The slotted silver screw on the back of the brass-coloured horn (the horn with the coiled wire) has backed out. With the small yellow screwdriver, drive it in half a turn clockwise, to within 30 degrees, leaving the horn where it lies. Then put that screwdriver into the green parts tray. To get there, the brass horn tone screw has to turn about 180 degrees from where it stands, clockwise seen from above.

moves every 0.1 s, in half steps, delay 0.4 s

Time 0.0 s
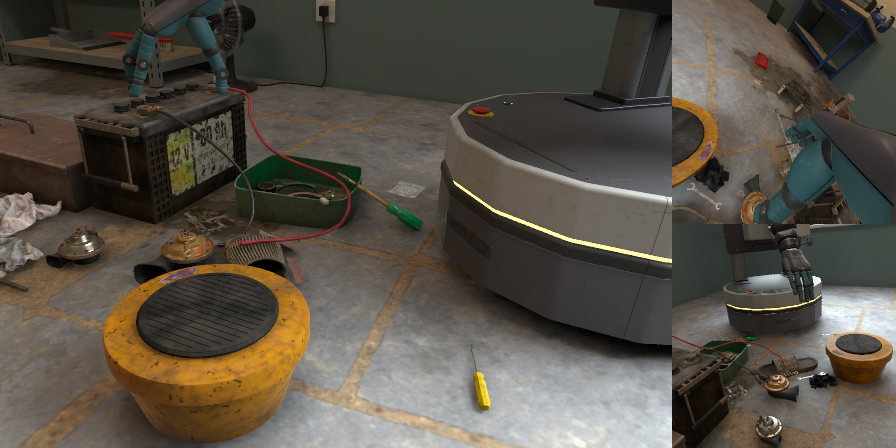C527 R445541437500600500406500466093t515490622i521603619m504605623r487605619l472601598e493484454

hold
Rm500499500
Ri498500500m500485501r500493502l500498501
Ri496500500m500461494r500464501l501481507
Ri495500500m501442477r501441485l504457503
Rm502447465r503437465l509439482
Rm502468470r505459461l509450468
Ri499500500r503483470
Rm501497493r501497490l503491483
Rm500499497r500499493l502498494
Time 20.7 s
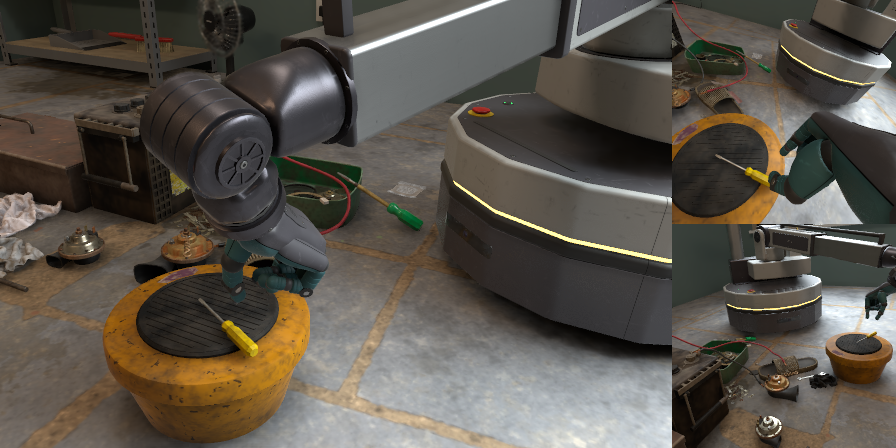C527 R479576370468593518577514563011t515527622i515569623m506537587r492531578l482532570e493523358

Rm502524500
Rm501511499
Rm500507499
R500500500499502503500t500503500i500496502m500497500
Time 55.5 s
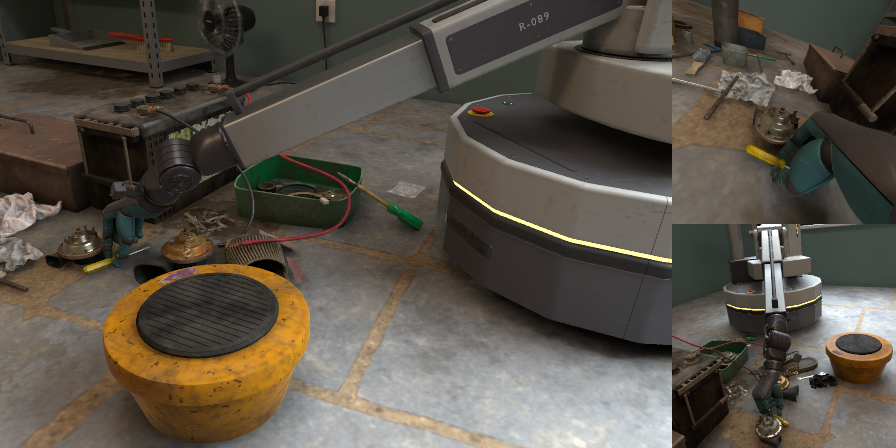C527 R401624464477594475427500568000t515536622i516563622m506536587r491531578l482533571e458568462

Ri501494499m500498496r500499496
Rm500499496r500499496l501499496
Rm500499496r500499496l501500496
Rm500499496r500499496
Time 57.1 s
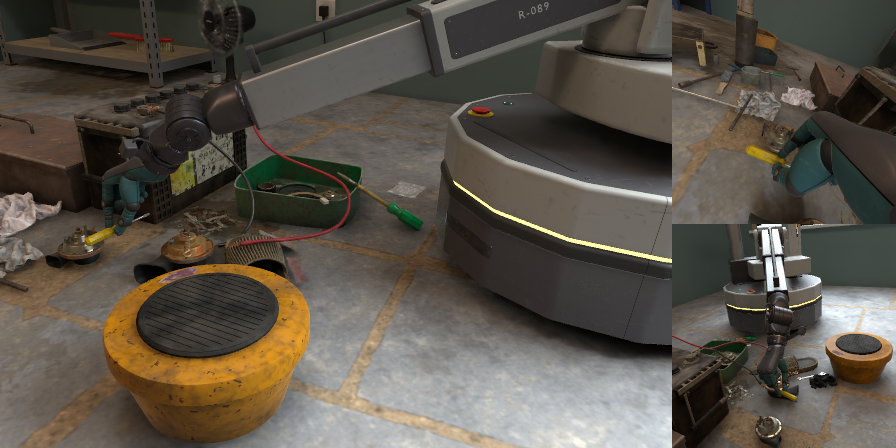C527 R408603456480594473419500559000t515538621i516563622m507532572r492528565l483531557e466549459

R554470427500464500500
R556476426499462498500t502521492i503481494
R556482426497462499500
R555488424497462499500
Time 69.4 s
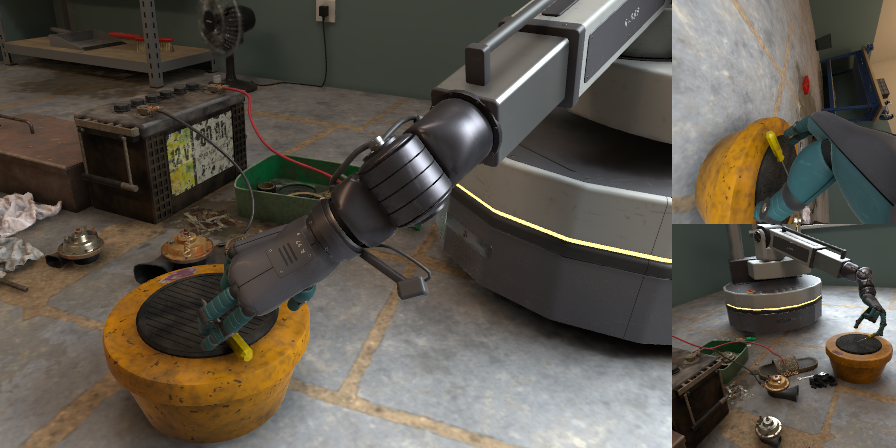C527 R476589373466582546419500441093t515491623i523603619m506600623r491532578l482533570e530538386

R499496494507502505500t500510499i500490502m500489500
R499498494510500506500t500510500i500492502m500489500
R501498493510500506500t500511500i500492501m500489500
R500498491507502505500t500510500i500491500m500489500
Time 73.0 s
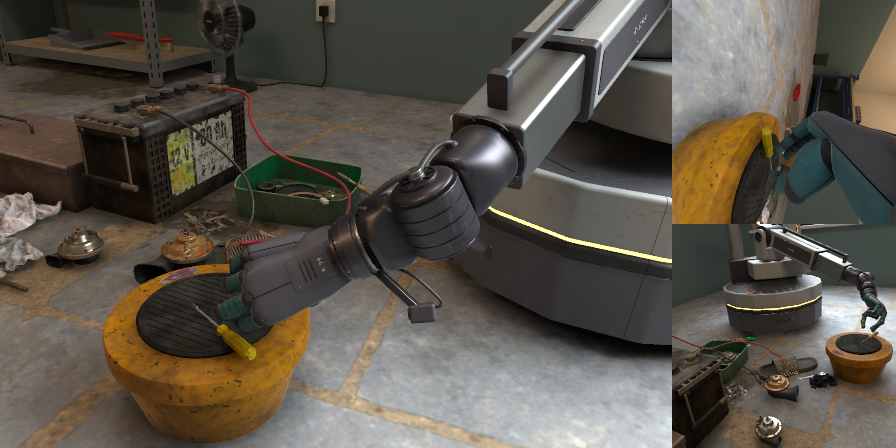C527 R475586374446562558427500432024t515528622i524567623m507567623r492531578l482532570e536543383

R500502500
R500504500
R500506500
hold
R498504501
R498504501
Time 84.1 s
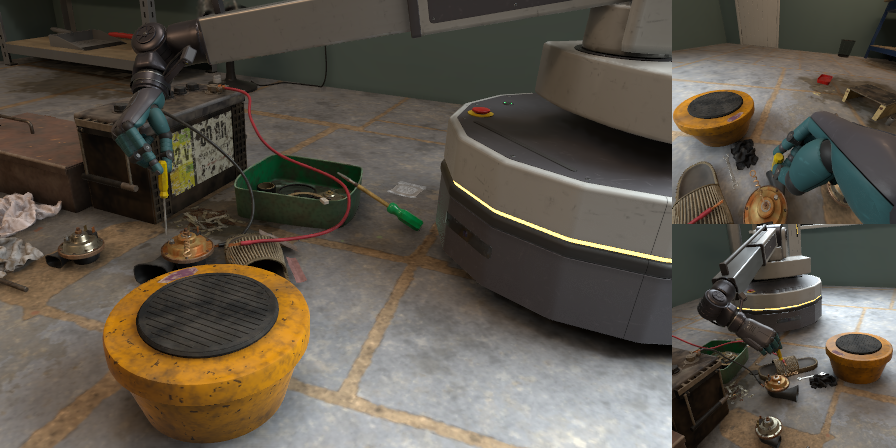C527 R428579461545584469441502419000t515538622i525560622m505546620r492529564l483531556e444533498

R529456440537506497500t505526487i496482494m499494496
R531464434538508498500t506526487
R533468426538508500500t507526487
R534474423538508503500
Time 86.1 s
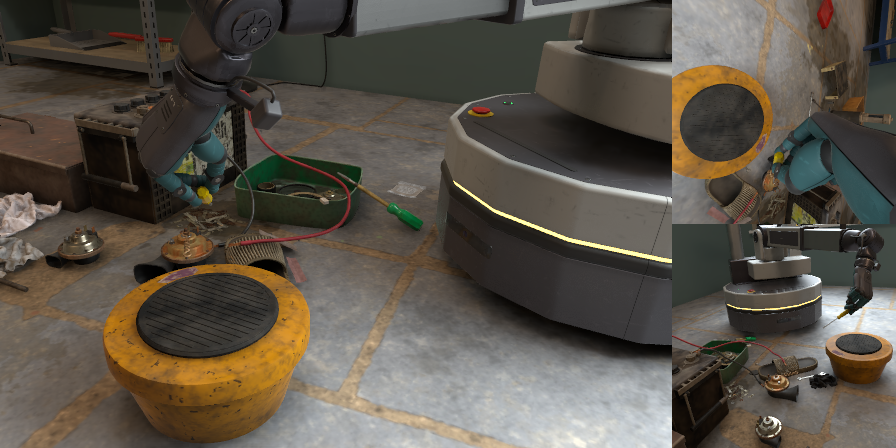C527 R461561396515579560410536476000t516540622i523562623m506544619r492529564l483531556e497508390

R528536454511490535500
R527540457511490535500
R529548456509488534500
R527552457508486532500t505525488
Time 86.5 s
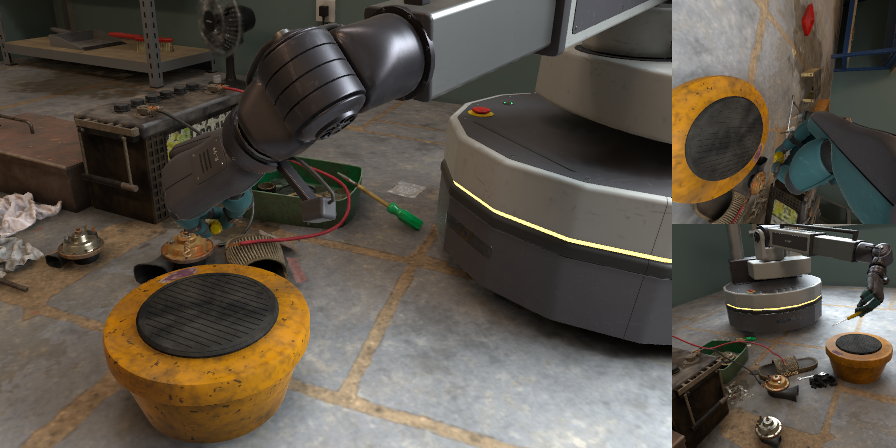C527 R466567385495571570404515478000t516540622i522562623m506544618r492529564l483531556e512520376

R523554463506484529500
R520550469504486525500
R515542476503488519500t504522490i499480494m499497499
R511532483499492512500t505524488i498479493m499496498
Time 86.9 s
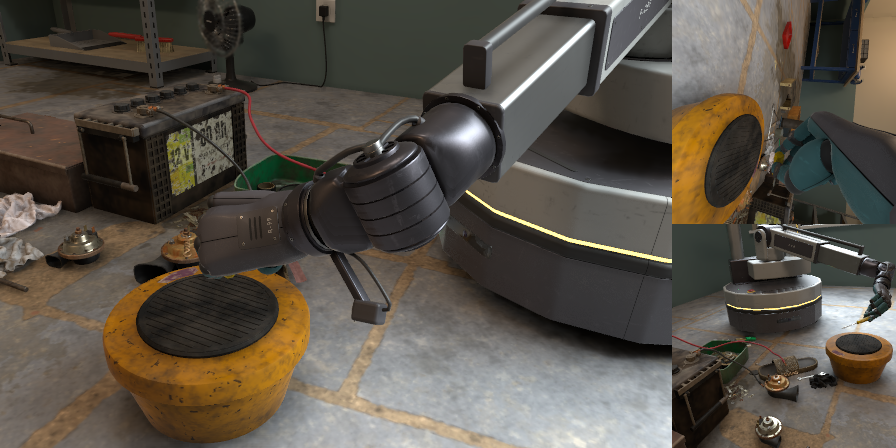C527 R471575375472561574405492471000t516540622i522562623m506544618r492529564l483531556e526537367

R505518493498496505500t504521490i498480494m500497499
R501506497t504514495i497486496m501501501
Rt503510496i498488496m500503501
Rt503511496
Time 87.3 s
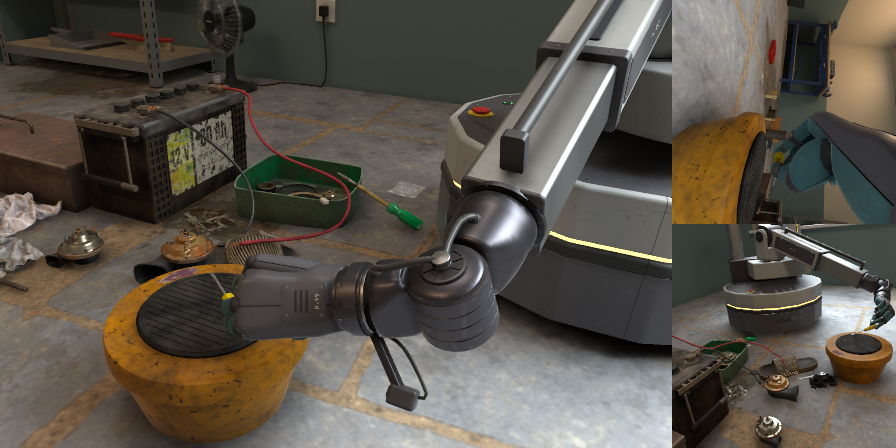C527 R475584369455552573411476462000t516540622i522562623m506544618r492529564l483531556e536554364

R500500500502500499500t503513495
R498508501506498499500
R498516501509498500500t504514494m500501501
R498516501509500500500t504517493i497487496m500499500
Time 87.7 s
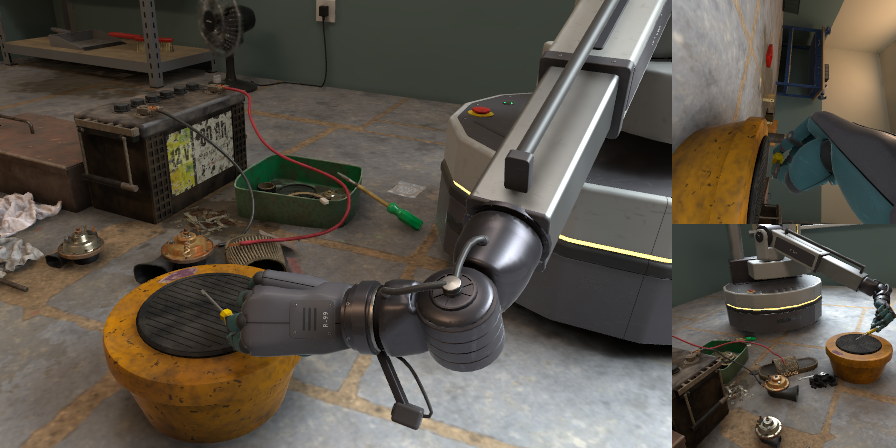C527 R476587367451550572413473460000t516538623i525560622m506544619r492529564l483531556e537557364

R500510500506500499500t504520491i497486496m500498499
R500506500t503513495i498489497m500501501
R498502501502500499500t504514495i498488497
Rt504516493i497486496m499500500
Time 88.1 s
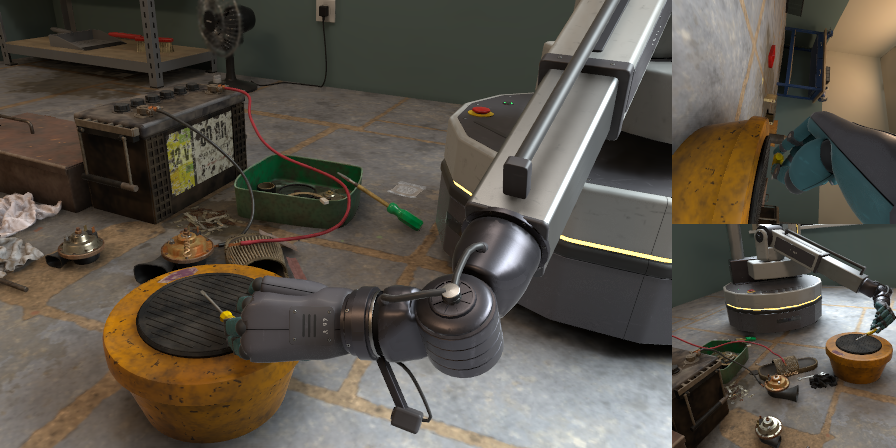C527 R476589367451547573413475458000t516538622i524560622m506545619r492529564l483531556e537559363

Rt504515494i497488496m500501500
Rt503513495i498489497
R500502500
R500504500t503512495m500501501
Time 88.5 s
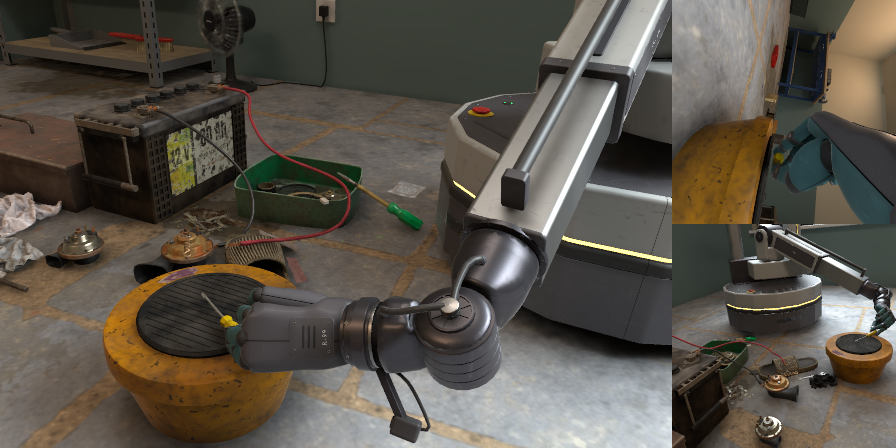C527 R475590367451545575413476457000t516538622i524560622m506545619r492529564l483531556e537561363

R500506500
R500506500
R500506500
R500506500
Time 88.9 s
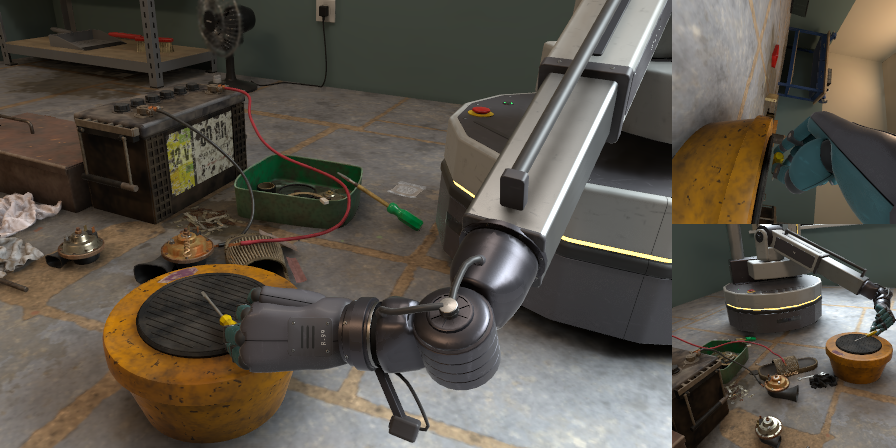C527 R475590367451545575413476457000t516539622i525561623m505545619r492529564l483531556e537561363

R500506500
R500506500
R500500500
Rt504516493i497487496m501500500
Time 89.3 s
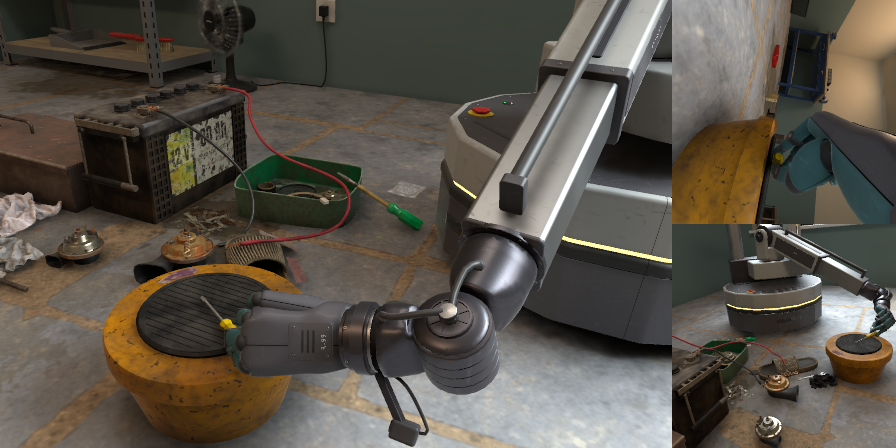C527 R475592367451545575413476457000t516538622i525560622m505545619r492529564l483531556e537562362

hold
hold
Rt504515494
hold
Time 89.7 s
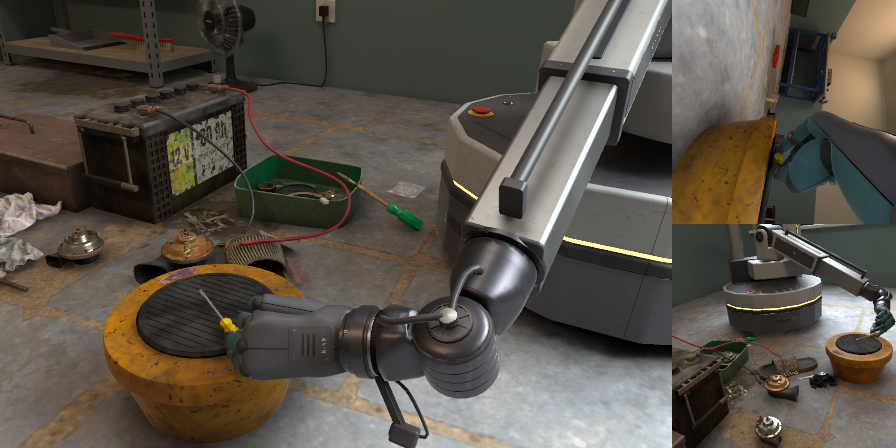C527 R475592367451545575413476457000t515538622i525560622m505545619r492529564l483531556e537562362

Rt503514494i497487496
Rt502507498i498494499
Rt499500500i500501500r500500501l501500500
Rt500499500m500501500r500500499l500500499
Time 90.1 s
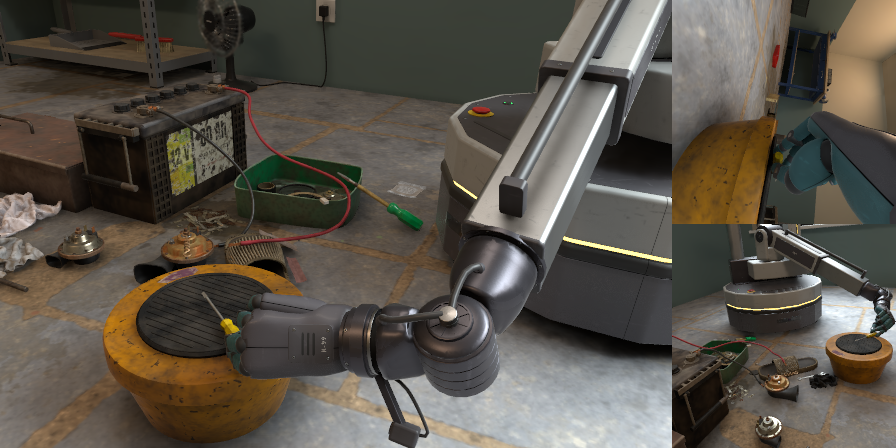C527 R475592367451545575413476457000t516539622i525561623m506544619r492529564l483531556e537562362

Rr500500499l499500500
Rt500499499i500501500m500502500r500500499l500500501
Rt500499500m501504501r500500501
Rt500495500i500508501m501508502r500500503l500500502
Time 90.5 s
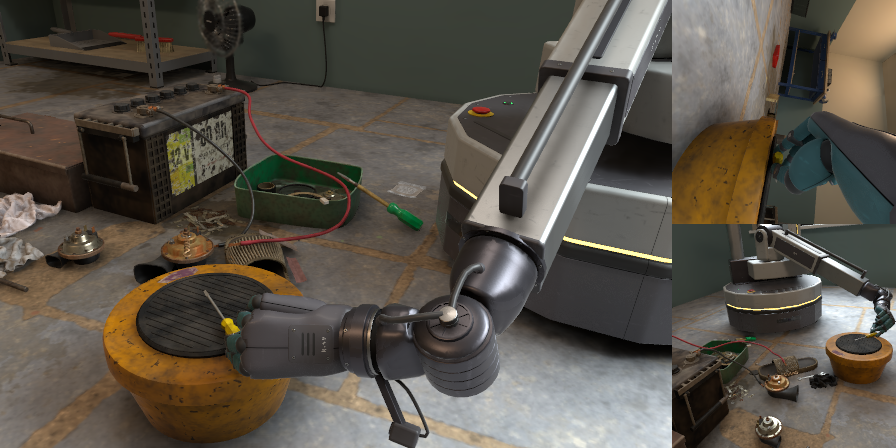C527 R476592367451545575413476457001t516538622i525563623m506544619r492529564l483531556e537562362

Rt499492500i500508499m501514502l500499506
Rt499492500i499509499m501521503r499501509l500500510
Ri499503499m500522503l500499508
Ri499500500m499518502r499501505l500501507
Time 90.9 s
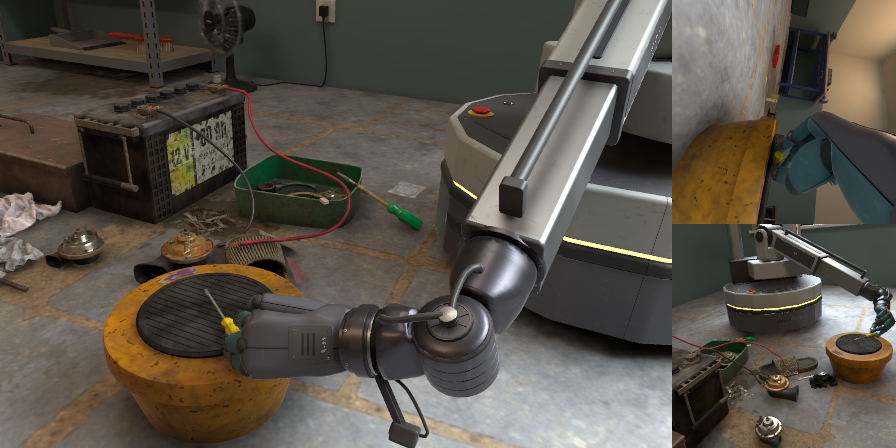C527 R475592367451545575413476457003t517537622i525564623m506546618r492529564l483531556e537562362

Ri499497500m498513502r500501503l500501505
R501498502m499501501r500501503l500502504
Rm500495501r500501503l500501502
R500496500m501493500l500501502
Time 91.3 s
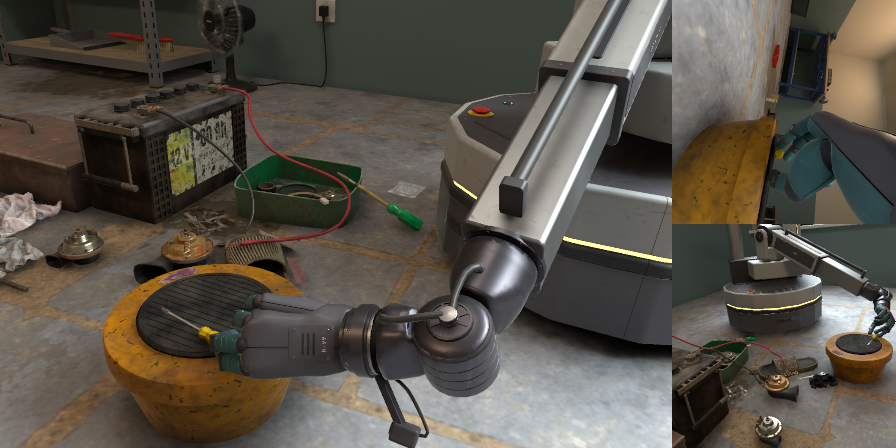C527 R475592367451545575413476457026t516529622i525573623m507567621r492529573l482530565e537562362

Rm501495500l500501502
R498496501i500499500
Ri500498500
R500498500i500497500
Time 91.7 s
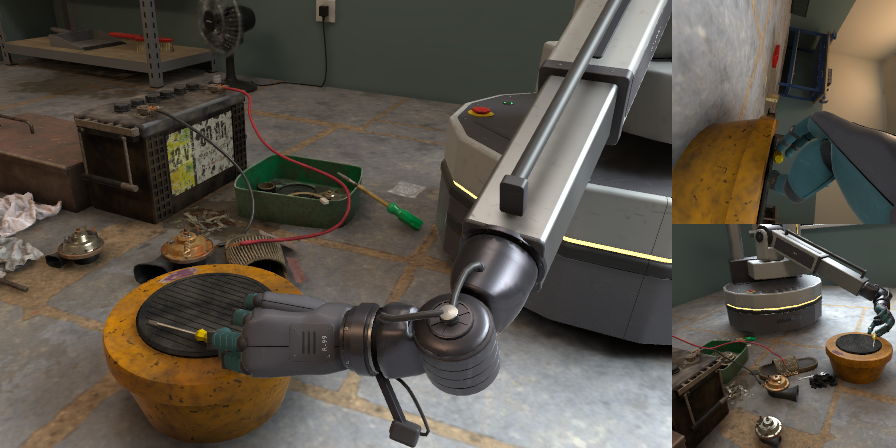C527 R476592367451545575413476457028t515528622i524571623m506571623r492531577l482532569e537562363

hold
R500498500499498498500
R500498500500496496500i500499500
R499498498502492490500
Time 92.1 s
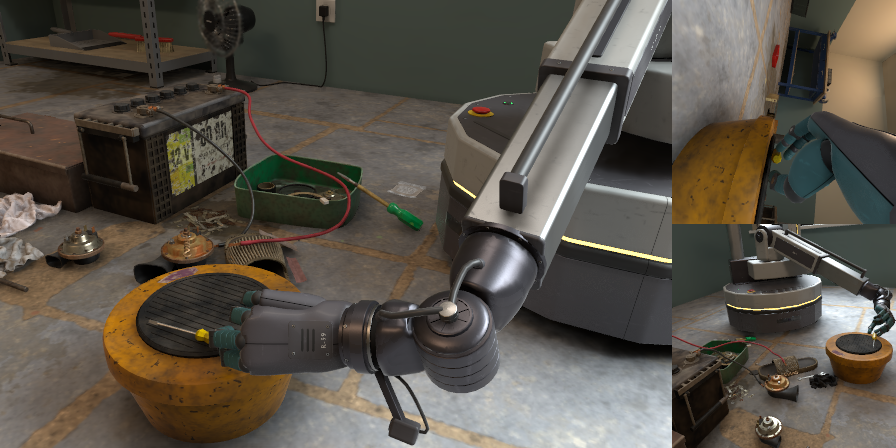C527 R475591367451545575413476457026t515528622i524570623m507567623r492531578l482532570e537561363

R499500498502488486500
R499498498501486481500
R499498498501486481500
R499498498502488483500
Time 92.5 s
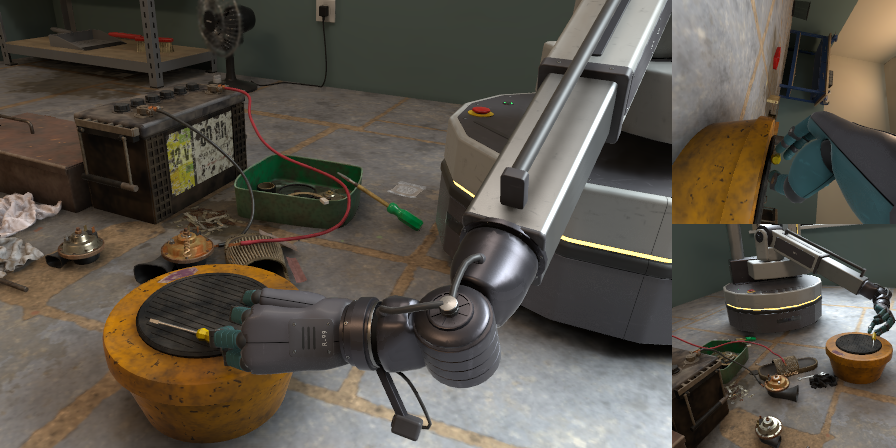C527 R476591367451546574413478455024t515528622i524568623m507567623r492531578l482533570e537561363

R500500500502488483500
R500498500501488484500
R499498498498490488500
R499498498498494492500
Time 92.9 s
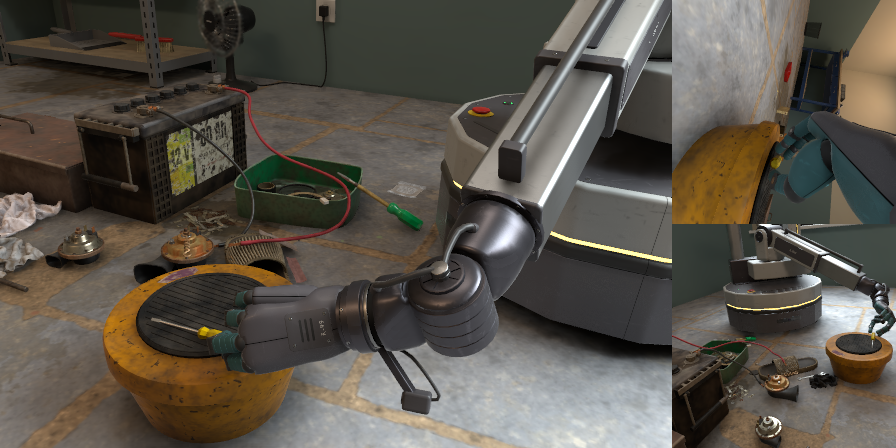C527 R475591366450551570416490447024t515528622i524567623m507567623r492531578l482533570e536556367

hold
hold
Ri500502500
R499496503500496500500i500501500
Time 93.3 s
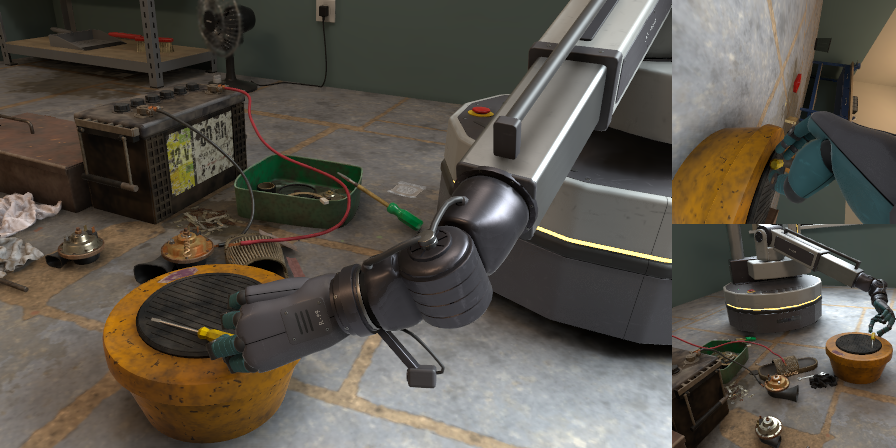C527 R475591366450556566420499440024t515528622i524567623m507567623r492531578l482533570e535551370

R499490503500488500500t500505499i500499500m500497499r500500499l501500500
R500486504500480500500t500501500i500501500m500499500r500501500l500500501
R500486504500472500500i500500501
R498492505499468498500i500499500m500501500l500500501
R498498505499468498500
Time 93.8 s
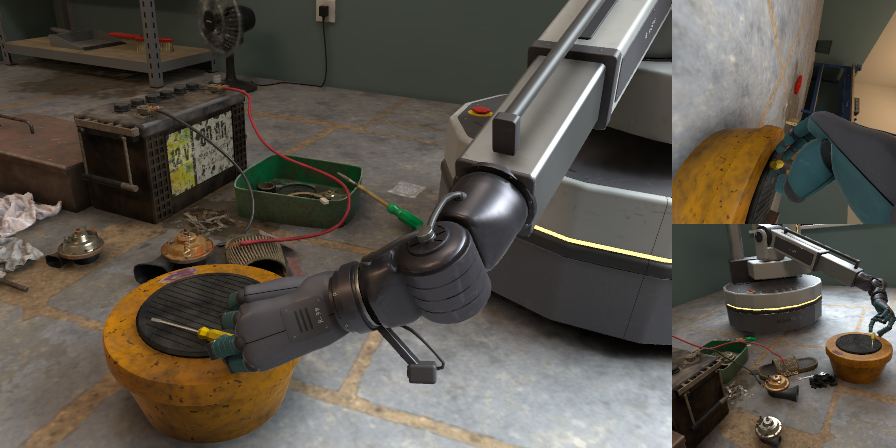C527 R475591366449556565421500439025t515528622i524569623m507567623r492531578l482533570e535550371

R497500508499468498500r500499500
R496502509497468499500
R495506507497468499500
R497512506500470500500
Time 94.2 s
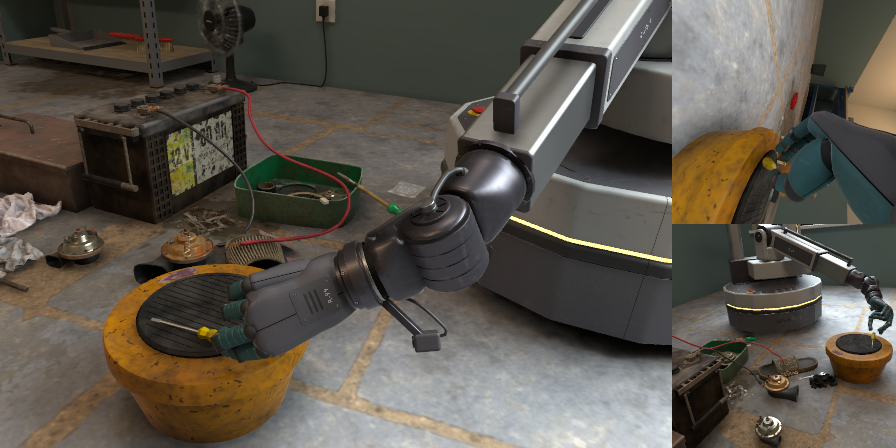C527 R475588366438556555434500425023t515529622i524568623m507566623r492532578l481532571e537547379

R498514505500476500500
R501514502499484498500
hold
hold
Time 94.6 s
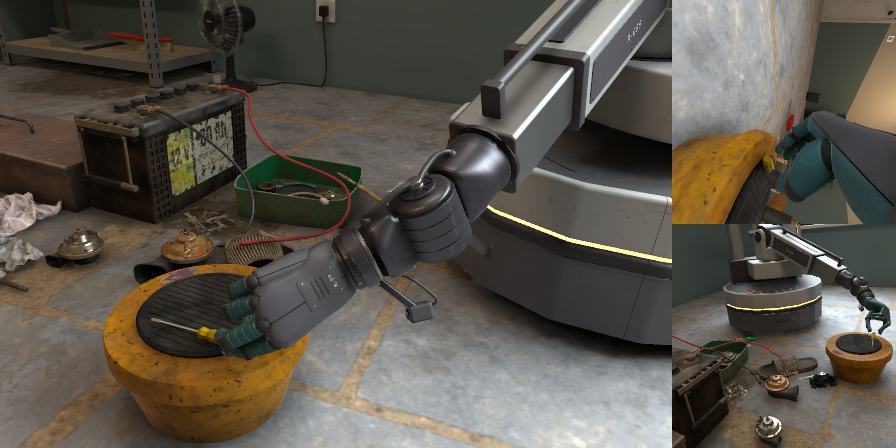C527 R474589367427557539453500412022t515529622i524567623m507566622r492531578l482532571e536547391

hold
hold
hold
R498502501
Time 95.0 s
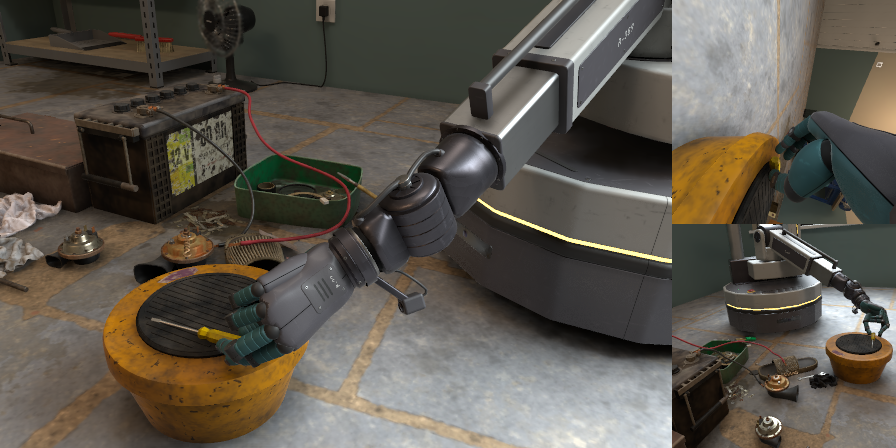C527 R474591367423557529465500406022t515529622i524567623m507566622r492531578l482532571e535549396

hold
R498504501
R500504500
R500504500
R500504500
R500504500
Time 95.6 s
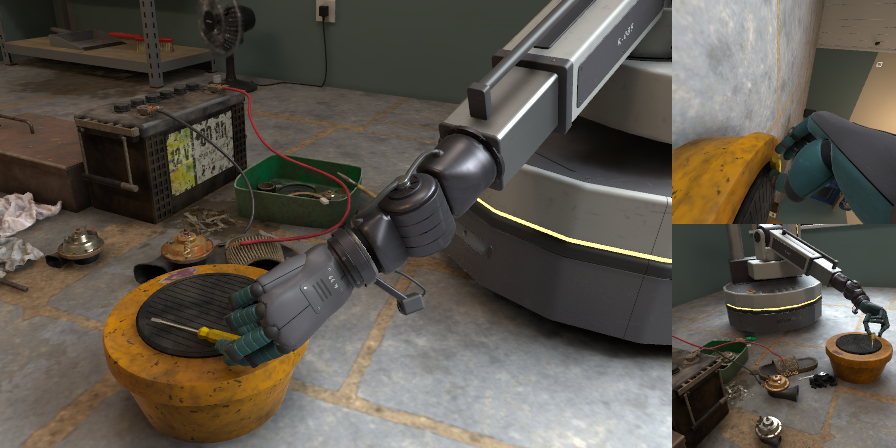C527 R473592368424557529465500407022t515529622i524567623m507566622r492531578l482532571e535549396

R501504502
R500500500t500499500
Rt501499500
hold
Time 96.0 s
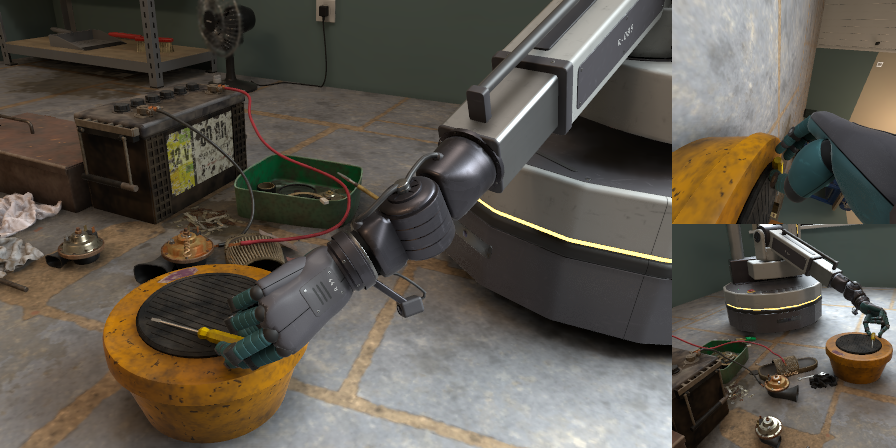C527 R473592367424557529464500407022t515529622i524567623m507566622r492531578l482532571e535550396

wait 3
R500500504
R499498507t500501500m500499500
Rt500505500i500497500m500496500
hold
Rm500496500
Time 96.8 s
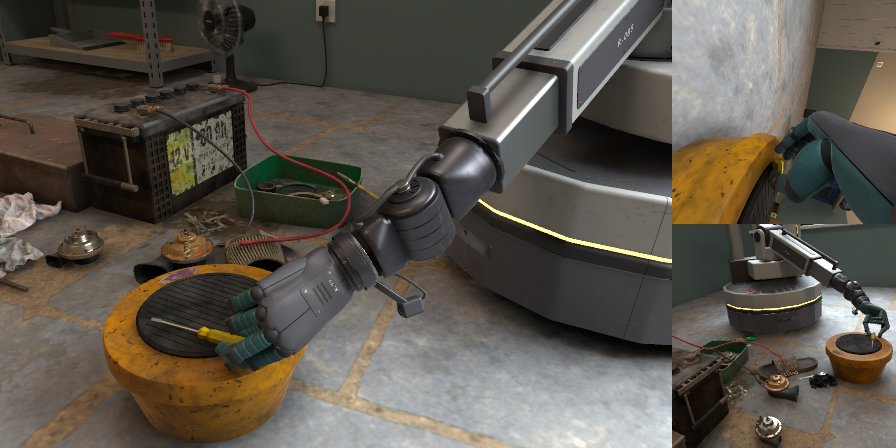C527 R473593367424557529465500407023t515529622i524567623m507566622r492531578l482532571e535550396

Rt500504500i500497500m500496500
Rt500504500i500497500m500496500
Ri500497500m500496500
Rt500501500i500496499m500496500
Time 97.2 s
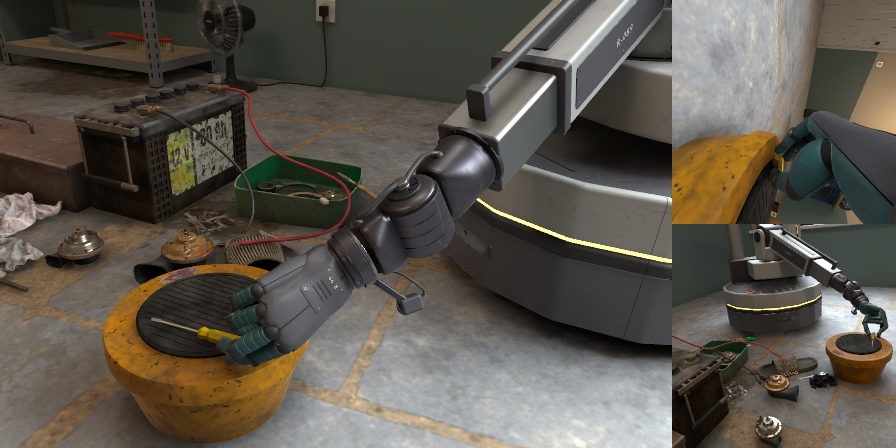C527 R473592368424558529464500407017t515532622i524565623m507563622r492531578l482532571e535550397

Ri499500500m499500500
Rt501508497i499497499m499498498r500500498l501500499
Rt502516494i499495499m499495497r500499496l502499496
Rt502519492i499491498m500492496
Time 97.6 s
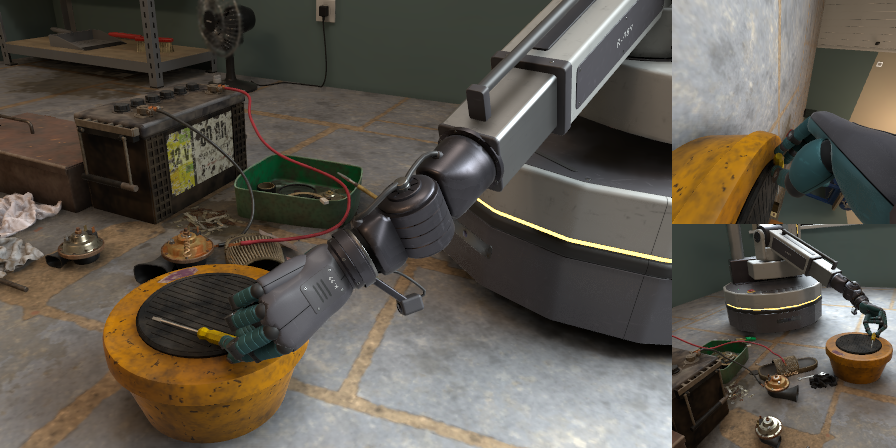C527 R473592368424557529464500407010t515535622i524562623m507559623r492531578l482532571e535550397

Rt502516493r500499496l502499496
Ri498489497m500492497r500499496l502499496
Ri498491497r500499496l501499496
Rr500499496l501499496
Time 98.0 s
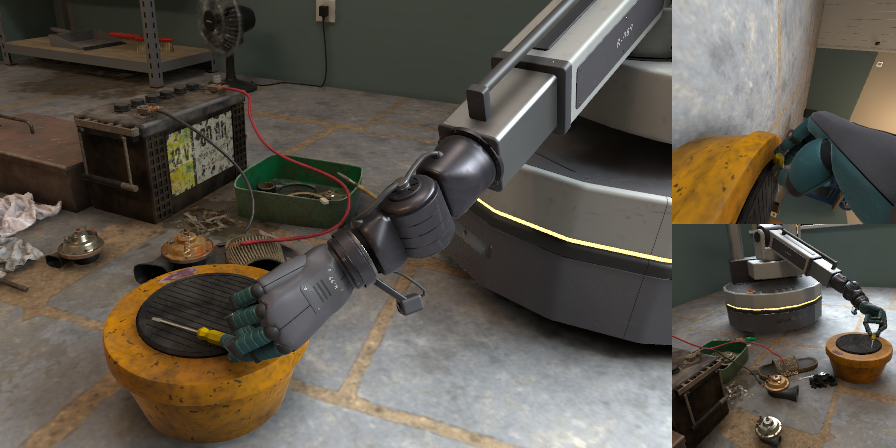C527 R473592368424557529464500407008t515537621i523562623m506558622r492531577l482532569e535550397

Rr500499496l501499496
Ri499491498r500499496
Rr500499496l500500498
R500498500r500499496
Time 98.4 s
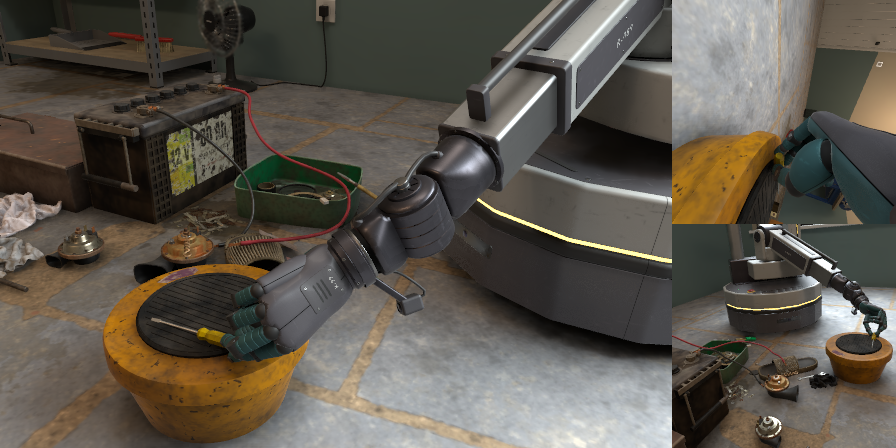C527 R473592368424557529464500407007t515538621i524561623m506558622r492530574l484531565e535550397

R498486505500502500500
R495470512499506498500r500500496l500501499
R490452519497512495500
R484438526498516492500
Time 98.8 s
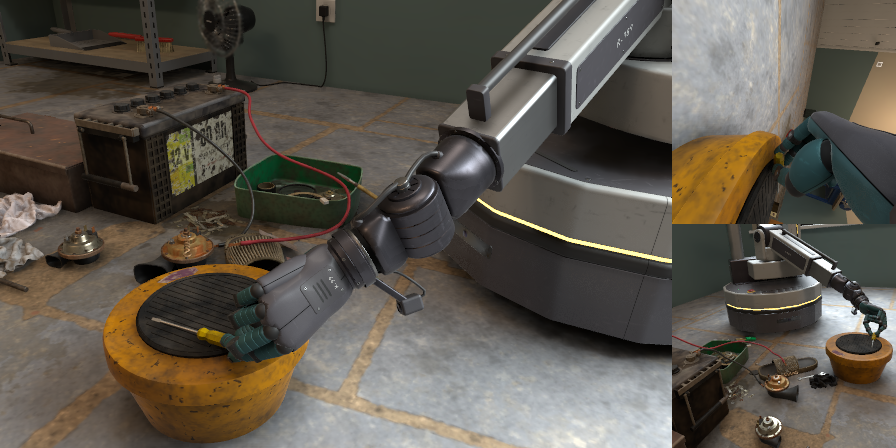C527 R473592368424557529465500407007t515538621i524561623m506557622r492529569l484529560e535550397

R477426539497522486500
R472422551494526480500
R469430557492528477500r500501498l501501500
R468442560493528474500
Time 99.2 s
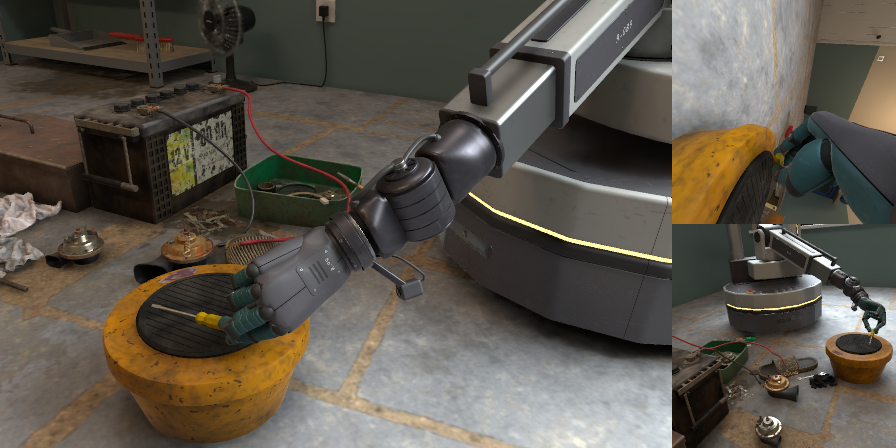C527 R472586371426559532460500408006t515537621i524560622m506557622r492528566l483530558e535544397

R466452561492524472500
R466460561491522471500
R467466562490520472500
R466470565487516471500
